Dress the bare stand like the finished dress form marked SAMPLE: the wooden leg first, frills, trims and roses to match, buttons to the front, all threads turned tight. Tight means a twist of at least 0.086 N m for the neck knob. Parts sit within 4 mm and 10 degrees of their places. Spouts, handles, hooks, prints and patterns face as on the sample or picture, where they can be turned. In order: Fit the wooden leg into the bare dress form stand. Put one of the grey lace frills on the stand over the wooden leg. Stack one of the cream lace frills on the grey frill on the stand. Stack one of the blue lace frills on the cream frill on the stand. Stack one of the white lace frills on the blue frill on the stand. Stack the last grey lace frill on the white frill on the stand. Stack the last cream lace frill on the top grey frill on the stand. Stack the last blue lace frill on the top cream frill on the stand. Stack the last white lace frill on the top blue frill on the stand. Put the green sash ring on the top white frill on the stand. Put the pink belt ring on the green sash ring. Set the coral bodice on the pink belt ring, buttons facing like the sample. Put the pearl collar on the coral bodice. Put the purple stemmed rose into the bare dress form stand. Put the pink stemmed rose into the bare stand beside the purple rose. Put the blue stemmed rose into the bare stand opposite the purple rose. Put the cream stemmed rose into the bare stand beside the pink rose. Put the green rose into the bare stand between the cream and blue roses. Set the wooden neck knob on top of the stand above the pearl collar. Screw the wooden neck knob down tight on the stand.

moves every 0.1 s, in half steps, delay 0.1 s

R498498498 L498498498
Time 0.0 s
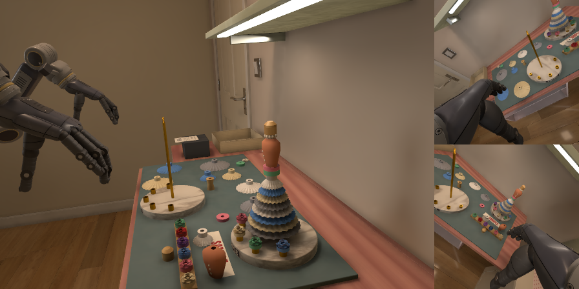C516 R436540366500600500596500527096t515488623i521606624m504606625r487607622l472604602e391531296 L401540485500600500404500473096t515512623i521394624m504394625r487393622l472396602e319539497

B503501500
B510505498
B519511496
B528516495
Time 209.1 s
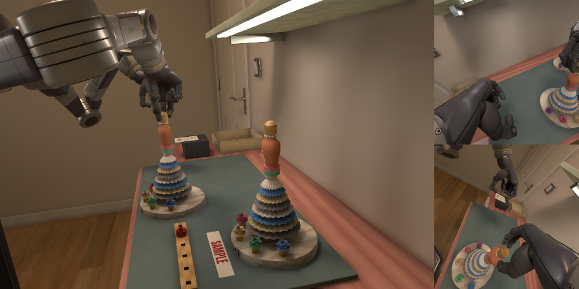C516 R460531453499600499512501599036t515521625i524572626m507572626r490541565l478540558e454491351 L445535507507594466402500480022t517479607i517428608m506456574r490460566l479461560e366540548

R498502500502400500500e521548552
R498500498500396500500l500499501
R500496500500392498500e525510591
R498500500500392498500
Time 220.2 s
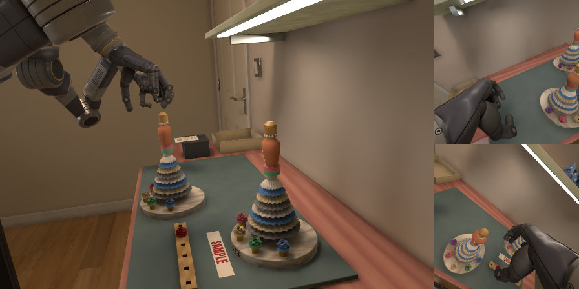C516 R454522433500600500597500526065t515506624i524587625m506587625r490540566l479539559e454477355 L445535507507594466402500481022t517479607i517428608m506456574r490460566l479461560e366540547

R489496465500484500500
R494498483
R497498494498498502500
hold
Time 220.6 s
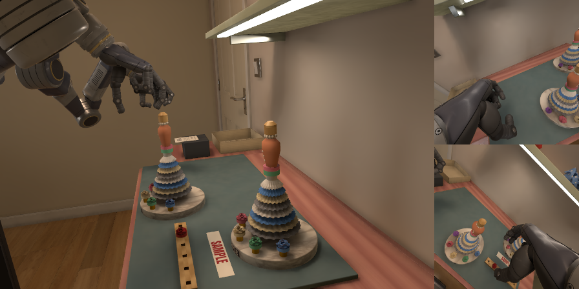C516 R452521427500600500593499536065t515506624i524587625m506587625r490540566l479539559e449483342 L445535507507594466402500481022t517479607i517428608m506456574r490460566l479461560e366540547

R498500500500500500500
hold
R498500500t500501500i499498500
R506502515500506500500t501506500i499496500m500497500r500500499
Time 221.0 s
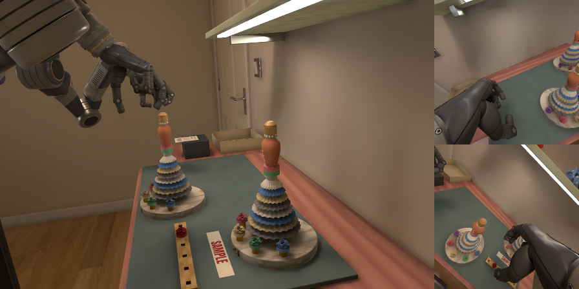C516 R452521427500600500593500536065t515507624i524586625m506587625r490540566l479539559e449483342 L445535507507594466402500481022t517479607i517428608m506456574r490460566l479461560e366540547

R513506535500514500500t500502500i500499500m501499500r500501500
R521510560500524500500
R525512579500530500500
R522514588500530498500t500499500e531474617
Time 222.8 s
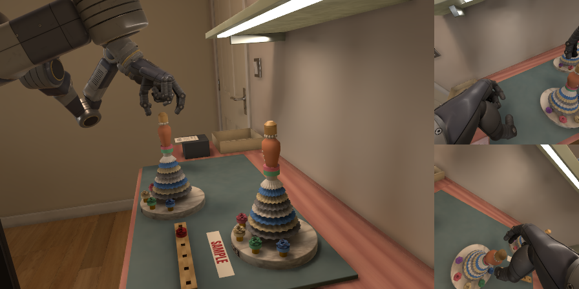C516 R460529454500600500600500503062t515509624i524585625m507585625r490540566l479539559e459477379 L445535507507594466402500480022t517479607i517428608m506456574r490460566l479461560e366540547

hold
R498514498
R498530498
R497538496
R499542496
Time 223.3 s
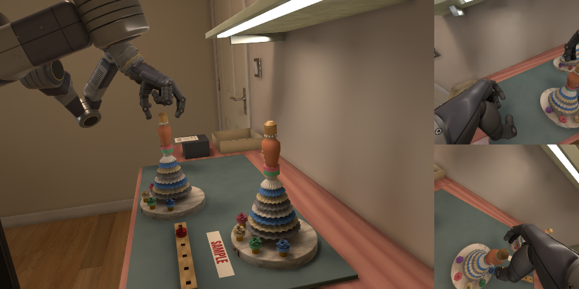C516 R460532454500600500600500503062t515509624i524585625m507585625r490540566l479539559e460479379 L445535508507594466402500481022t517479607i517428608m506456574r490460566l479461560e366540547

R498538498
R498530498e502510502
R497518496
R498504498
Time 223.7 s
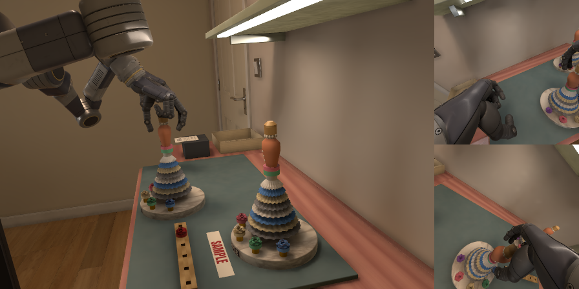C516 R460541454499600500600501502062t515509624i524585625m507585625r490540566l479539559e460483380 L445535508507594466402500481022t517479607i517428608m506456574r490460566l479461560e366540547

hold
hold
Rt500504500i500495500m500496500
Rt500505500i500494500m500495500
Rt500505500i500494500m500495500
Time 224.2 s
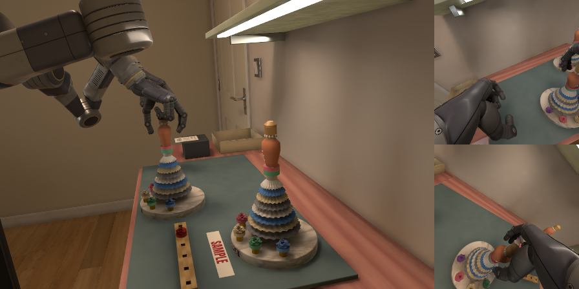C516 R460541454500600500600500503060t515509624i524584625m507585625r490540566l479539559e460483380 L445535508507594466402500481022t517479607i517428608m506456574r490460566l479461560e366540547

Rt500504500i500495500m500495500
Rt500504500i500495500m500495500
Rt500504500i500495500m500495500
Rt500504500i500496500m500495500
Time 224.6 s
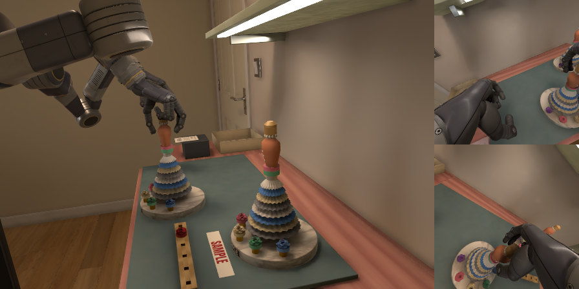C516 R460541454500600500600500503047t515515624i524576625m507578625r490540566l479539559e460483380 L445535508507594466402500481022t517479607i517428608m506456574r490460566l479461560e366540547

Rt500504500i500496500m500495500
Rt500504500i500496500m500496500
Rt500504500i500496500m500496500
Rt500504500i500496500m500496500
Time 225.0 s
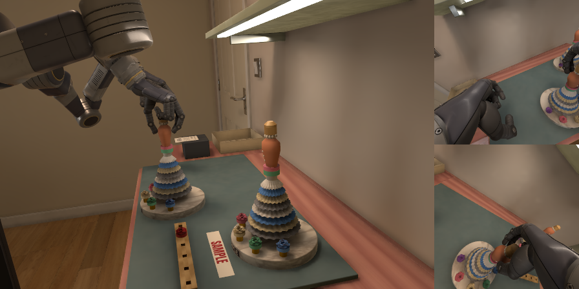C516 R460541454500600500600500503036t515520624i524571625m507571625r490540566l479539559e460483380 L445535508507594466402500481022t517479607i517428608m506456574r490460566l479461560e366540547

Rt500499500i500496500m500496500
Rt500499500i500496500m500496500
Rt500503500i499500500m499500500
Rt500508499i499499499m500498499r500501498l500500499
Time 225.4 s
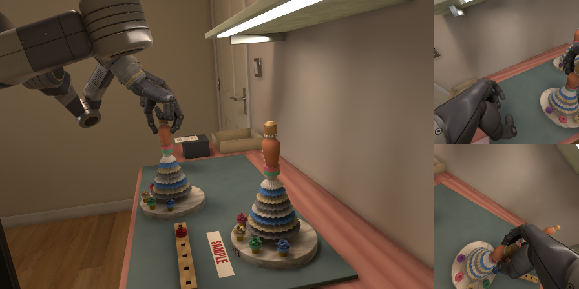C516 R460541454500600500600500502032t515520625i524567625m507568625r490540566l479539559e460483380 L445535508507594466402500481022t517479607i517428608m506456574r490460566l479461560e366540547

Rt501511498i499497499m500497499r500500497l501500497
Rr500500497
Rt500509498i500495499m500495498r500500497l501501497
Rr500500497
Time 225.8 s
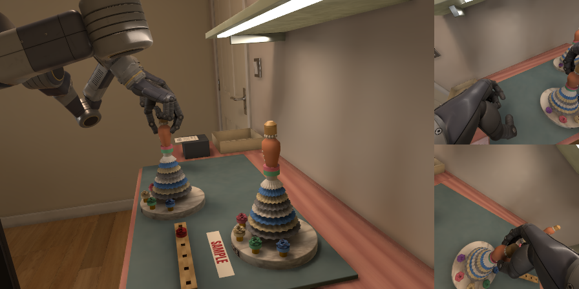C516 R460541454500600500600500503030t515523624i523567625m507568625r490540563l479539557e460483380 L445535508507594466402500480022t517479607i517428608m506456574r490460566l479461560e366540547

Rr500500497l500500498
Rm499496499r500500497l500500498
hold
R499498496500490500500i499496499r500501497l500501498
R499498496500480500500
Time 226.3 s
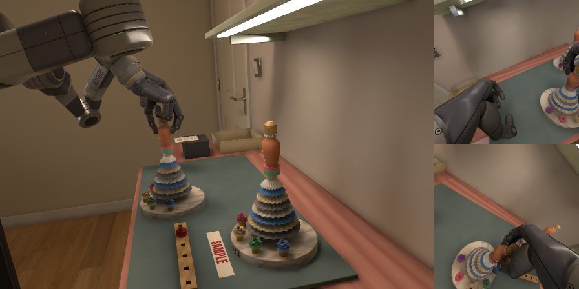C516 R460541454500600500600500502030t515522624i524567625m506567625r490540559l479540553e460483380 L445535508507594466402500481022t517479607i517428608m506456574r490460566l479461560e366540547

R497500496500476498500
R497500496500478498500r500501499l500501499
R499498496500486500500
Rt498507499i500497499m500498499
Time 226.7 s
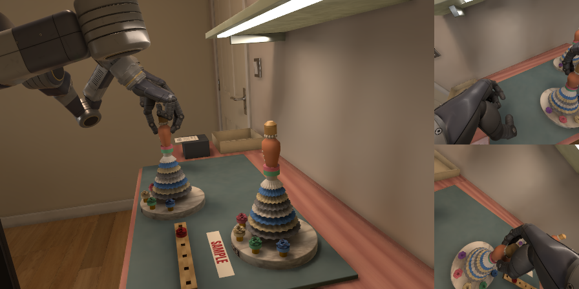C516 R460541454500600500598500518030t517522624i523567625m506567625r490541557l478541552e460484375 L445535507507594466402500481022t517479607i517428608m506456574r490460566l479461560e366540547

R498500498500498500500t499502500i500499500m500499500
R498500498502496500500t499499500i500501500m500501500r500499500l500499501
Rt499498500i500502500m500503500
Rt499497500i500503500m500504500
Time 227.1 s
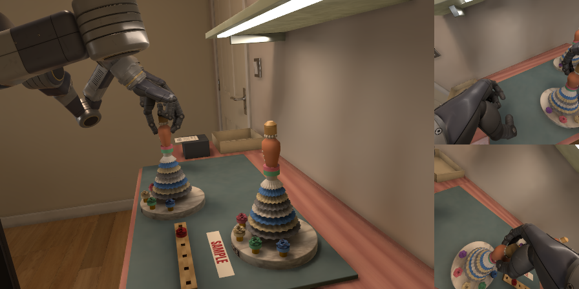C516 R460541454500600500598500522031t517521625i523568625m506567625r490541557l478541552e460484374 L445535508507594466402500481022t517479607i517428608m506456574r490460566l479461560e366540547

Rt500496500i500504500m500505500
Rt499489500i500513500m500513500r500499502l501499503
Rt499490500i500514500m500514500r500501505l501499504
Rr500500505l500499503
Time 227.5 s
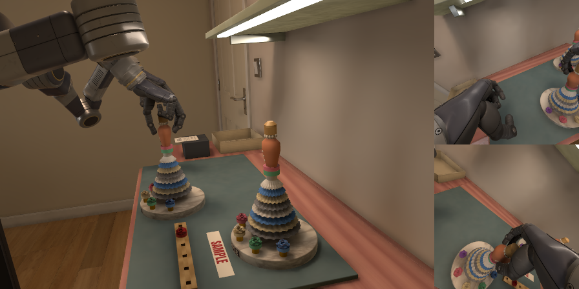C516 R460541454500600500597500522044t517515625i523575625m506575625r491540557l478540553e460484373 L445535507507594466402500481022t517479607i517428608m506456574r490460566l479461560e366540547

Rt499497500l500500502
Rr499500502l500500502
R500496498500502500500r499500502
R498492498500506500500r500500502l500500502
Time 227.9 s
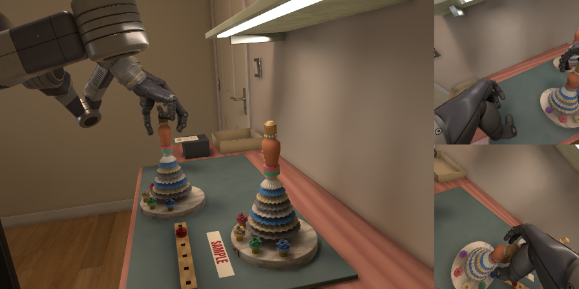C516 R460541454500600500597500522062t515508625i523585625m506585625r490540562l478539557e460484373 L445535507507594466402500481022t517479607i517428608m506456574r490460566l479461560e366540547

R498488498500512500500r500500502
R498484498500520500500r500500502l501500501e499484520
R498478498500526500500l501500501
R495474497500530500500
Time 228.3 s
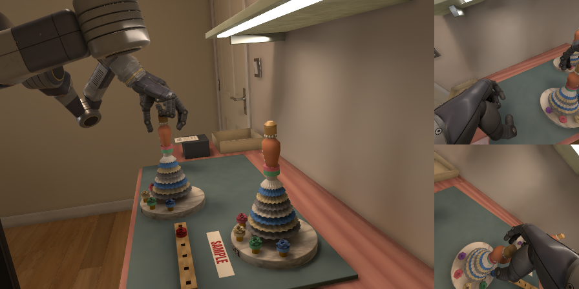C516 R460539454500600500599500513062t515508625i523585625m506585625r490540565l478539559e460482376 L445535507507594466402500481022t517479607i517428608m506456574r490460566l479461560e366540547

R495474497500530500500
R498476498500528500500e496482529
R498480498500524500500t500505499i500494500m501495500e493474523
R497484496500518500500t500510499e494480515
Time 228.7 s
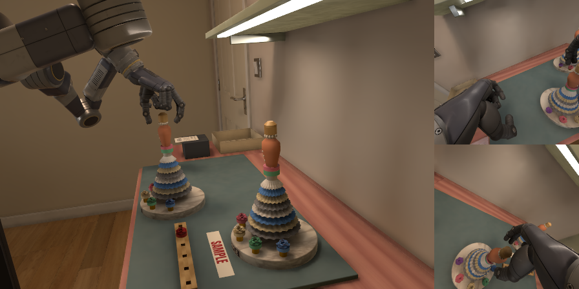C516 R460534454500600501600500491062t515508625i523585625m506585625r490540566l479539559e460479383 L445535508507594466402500481022t517479607i517428608m506456574r490460566l479461560e366540547

R497488496500512500500t500505500i500495500m500495500
Rt500504500i500495500m500495500
Rt500499500i501500500m500500501
Rt500505500i500498500m500499500r500500499l500500499
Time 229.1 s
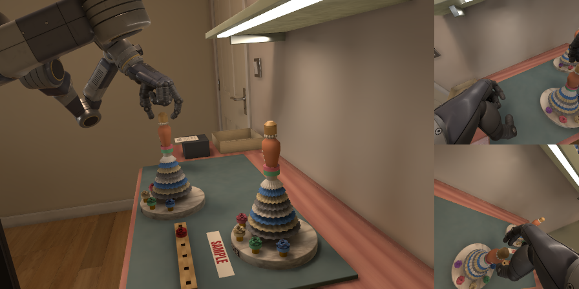C516 R460531454500600500598500481048t515515624i523578625m506578625r490540566l479539559e459476385 L445535508507594466402500480022t517479607i517428608m506456574r490460566l479461560e366540547

Rt500503500i500498500m500498500r500500501l500500501
Rt500503500r500500499l501500500
Rt500503500i500496500m500496500r500500501l500500501
Rt500504500i500495500m500495500
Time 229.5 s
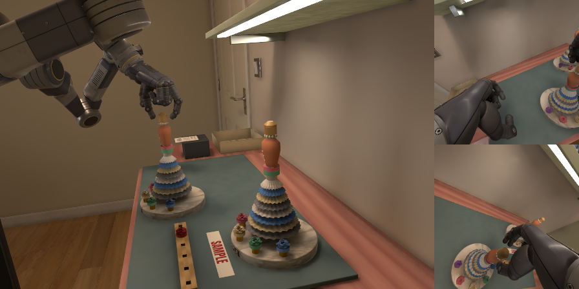C516 R460531454500600500598500481042t515519624i524576625m506576625r490540566l479539560e459476385 L445535508507594466402500481022t517479607i517428608m506456574r490460566l479461560e366540547

Rm500495500
Rt500503500i500496500m500495500
Rt500503500i500496500m500495500
Rt500503500i500496500m500495500
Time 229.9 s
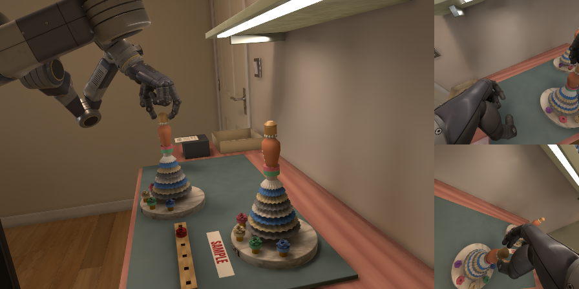C516 R460531454500600500598500481033t515522624i524570625m506570625r490540566l478539560e459476385 L445535508507594466402500481022t517479607i517428608m506456574r490460566l479461560e366540547

Rt500503500i500496500m500495500
Rt500504500i500496500m500495500
Ri500495500m500495500
Rt499504500i500495500m500500499
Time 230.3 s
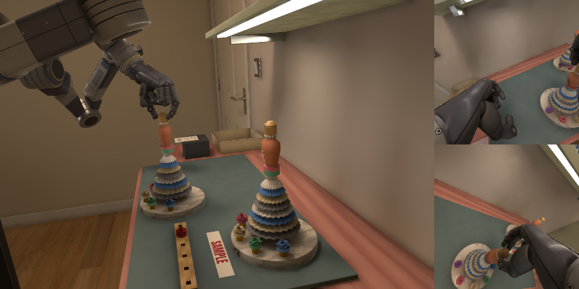C516 R460531454500600500598500481024t516526624i524565625m506564625r490540566l478539560e459476385 L445535508507594466402500481022t517479607i517428608m506456574r490460566l479461560e366540547

Rt499504500i500495500m500501499
Rt500502499i500499499m500497499
Rt501509497i499496498m500493498r500500498l501500498
Rt501513496i498493497m499491497r500500497l501500497
R498500498500488500500r500500497
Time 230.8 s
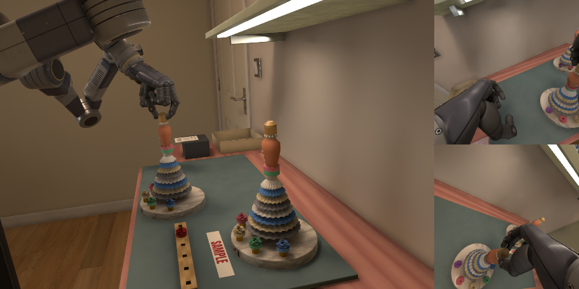C516 R460531454500600500598500481019t515529624i524562625m507563625r490540565l479539559e459476385 L445535508507594466402500481022t517479607i517428608m506456574r490460566l479461560e366540547

R498498498500450500500i499493498r500500497l501500497
R497498496500414500500t501513497m500493498r500500497e499512409
R497500494500400500500t500514496i499493498r500500497l500500498
R497500496502400500500t497515495i499492497m501493497r500500497l500500498e489542392
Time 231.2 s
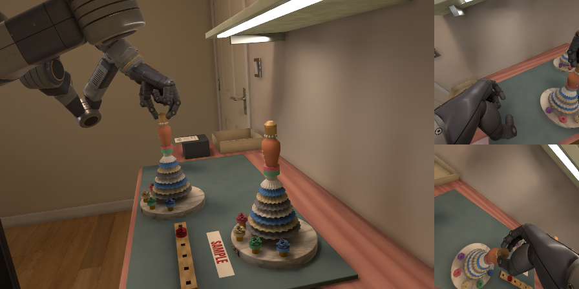C516 R460532454500600500597501526017t520530624i524562625m505561625r490540561l479539556e459477375 L445535507507594466402500481022t517479607i517428608m506456574r490460566l479461560e366540547

R498500498502402500500t495516495i498489497m500492497l500500498
R497498496500404500500t492515495r500501497l500501498e481540424
R501498496500408500500t490514495i499491497m500491496l500501498
R501498494502410500500t489513495m501490495
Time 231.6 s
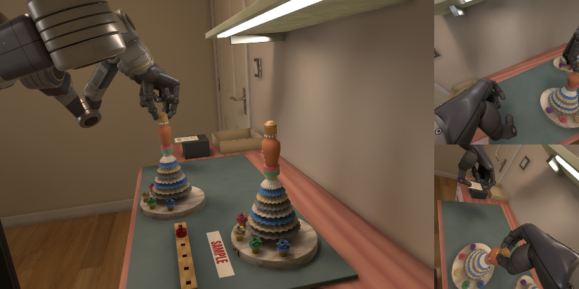C516 R459532454499600499554501584014t523533623i523561625m505562625r490541558l479540553e456486355 L445535508507594466402500480022t517479607i517428608m506456574r490460566l479461560e366540547

R503498494502410500500t489514495i499492497r500501499l500501499e501560492 Le502498500
R505498495500410500500
R504498497500434500500i499495498r499501499l500501499
R502500500502470500500t495514495
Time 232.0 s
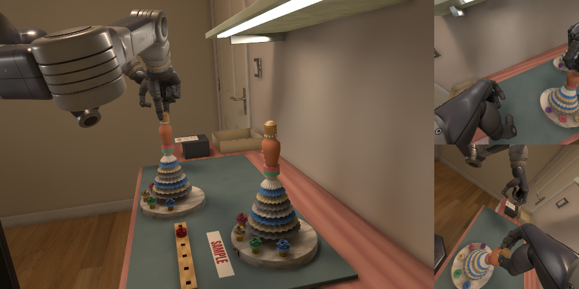C516 R460531453500600500491500600015t517532623i524559624m507564626r490542557l478541552e456498353 L445535507507594466402500481022t517479607i517428608m506456574r490460566l479461560e366540547

Rt498507498i499498499m500494498
R502500498498502500500t501500500i500501500m499500500r501500501l500500501
Rt501499500i500502500m500502500
Rt500498500i500502500m500503500
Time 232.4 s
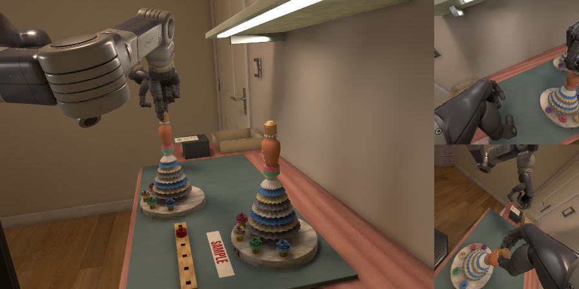C516 R459531453500600501485500599018t518530624i524561625m506565626r490542557l478542552e456501354 L445535507507594466402500481022t517479607i517428608m506456574r490460566l479461560e366540547

Rt499497500i500502500m500504500
Rt498492500i500509500m500508500r500499502l501499502
Rt497481500i499520500m500515499r500497503l501498503
Rt497480500i499524500m500518499r499499506l500499502
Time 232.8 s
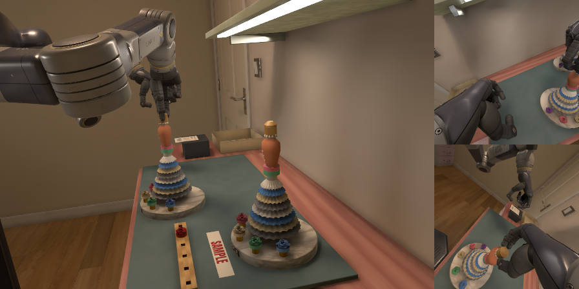C516 R460532454500600500485500599032t517523624i524569625m507572626r491541559l478541553e456501354 L446535507507594466402500481022t517479607i517428608m506456574r490460566l479461560e366540547

Rt498487500i499515500l501498503
R494500497i500505500m500506500l501498503
Rr500500502
Rr500500502l500500502
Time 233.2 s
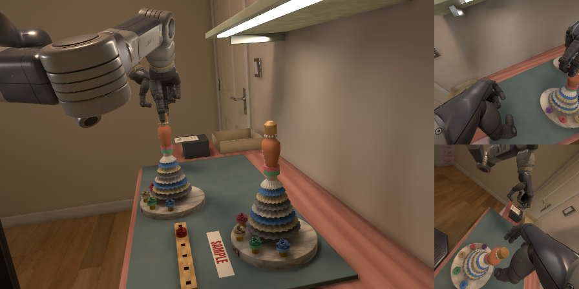C516 R460532453500600500485500599066t515507624i524587625m507587625r490540564l479538557e456501354 L445535507507594466402500480022t517479607i517428608m506456574r490460566l479461560e366540547

hold
Rr500500501
R498500498l500501501
R498510498500502500500
R498524498500506500500
R498532500500508500500e497510492
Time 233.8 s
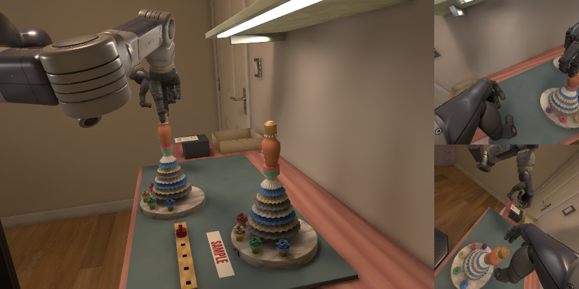C516 R460533454500600500486500599066t515506624i524587625m507587625r490540566l479539559e456501354 L445535507507594466402500481022t517479607i517428608m506456574r490460566l479461560e366540547

R498532500502506500500e497510492
R498528498502506500500
R498522498
R498512500500502500500
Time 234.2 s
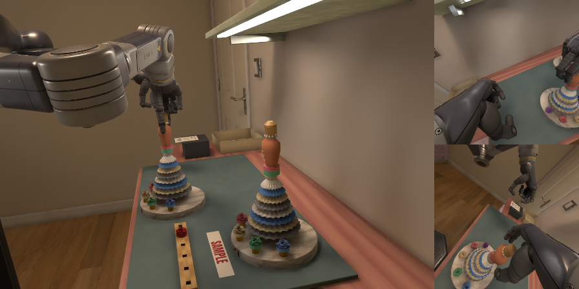C516 R460540454500600500491500600066t515506624i524587625m507587625r490540566l479539559e455504352 L445535507507594466402500481022t517479607i517428608m506456574r490460566l479461560e366540548

hold
hold
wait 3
R500498498
hold
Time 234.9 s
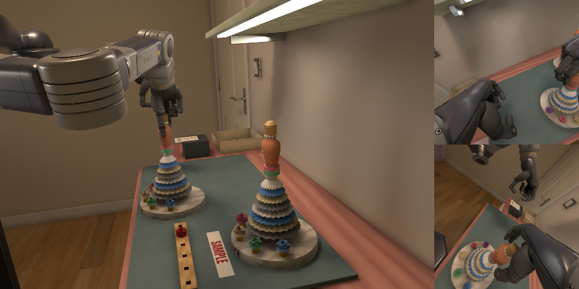C516 R460541454500600500492500600066t515506624i524587625m507587625r490540566l479539559e455505352 L445535507507594466402500481022t517479607i517428608m506456574r490460566l479461560e366540548

hold
Rt500502500i500498500m500499500
Rt500506500i500494500m500495500
hold
Rt500506500i500495500m500495500
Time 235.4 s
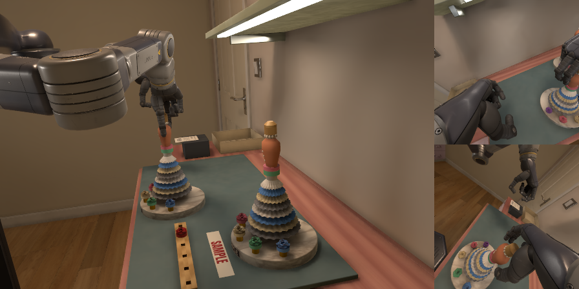C516 R460541454500600500492500600062t515509624i524585625m507586625r490540566l479539559e455505353 L445535507507594466402500481022t517479607i517428608m506456574r490460566l479461560e366540548

Rt500505500i500495500m500495500
Ri500495500m500495500
Rt500504500i500495500m500495500
Rt500499500i500496500m500495500
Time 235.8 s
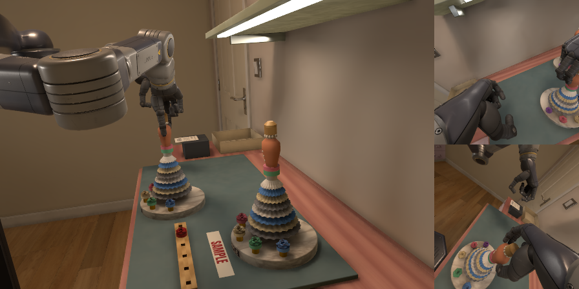C516 R460541454500600500492500600049t515515624i524578625m507579625r490540566l479539559e455505353 L445535507507594466402500481022t517479607i517428608m506456574r490460566l479461560e366540548

Ri500496500m500495500
Ri500499500m500495500
Ri500501500m500495500
Rt500504500i500499500m500499499
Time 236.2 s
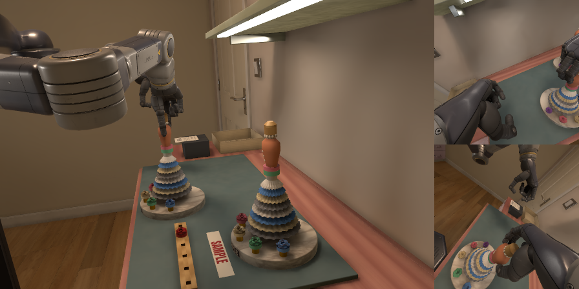C516 R460541454500600500492500600045t515514624i524574625m506573625r490540566l479539559e455505353 L445535507507594466402500481022t517479607i517428608m506456574r490460566l479461560e366540548

Rt501509500i500496500m500498499r500500498l500500498
Rt501510500m500497499r500500497l501500497
Rt500509499i499495499m500495499r500500497
R498500498500494500500t500509499i499494499m500494499r500500497l501501497
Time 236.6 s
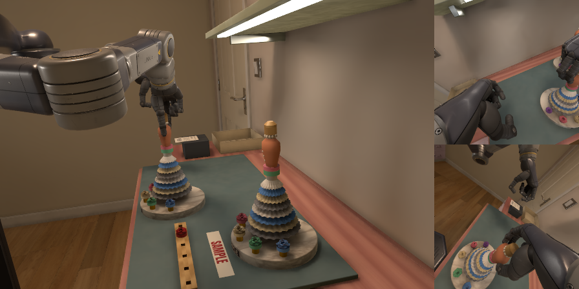C516 R460541454500600500492500600042t515516625i524574626m507573625r490540564l479539557e455505353 L445535507507594466402500481022t517479607i517428608m506456574r490460566l479461560e366540548

R498500498500482500500r500500497
R498500498500476500500r500500497l500500498
R498500498500474500500r500500497l500500498
R498500498500482500500
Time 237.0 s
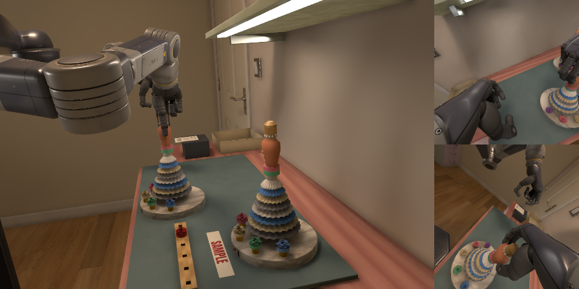C516 R460541454500600500479500598042t515516625i524573625m506572625r490540560l479540554e456506354 L445535507507594466402500480022t517479607i517428608m506456574r490460566l479461560e366540548

R498500498500492500500r500500498l500500498
Rt500504500i500498500m500498500r500500499l500500499
Rt500499500i500501500m500501500r500500501l500500501
Rt500499500i500502500m500502500
